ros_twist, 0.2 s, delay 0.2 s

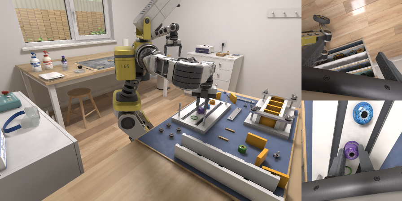R 293 -296 52, 0 0 -100, 92 -40 0, 26. L 330 350 200, 0 0 -100, 100 9 0, 110. Base. Camera -98 -997 452, 17 89 -42, 98 -18 1

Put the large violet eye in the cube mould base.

right_twist: {linear: {x: 0.000, y: 0.000, z: 0.000}, angular: {x: 0.00, y: 0.00, z: 0.00}}
right_gripper: {position: 0.000}
left_twist: {linear: {x: 0.000, y: 0.000, z: 0.000}, angular: {x: 0.00, y: 0.00, z: 0.00}}
left_gripper: {position: 0.110}
cmd_vel: {linear: {x: 0.000, y: 0.000}, angular: {z: 0.00}}
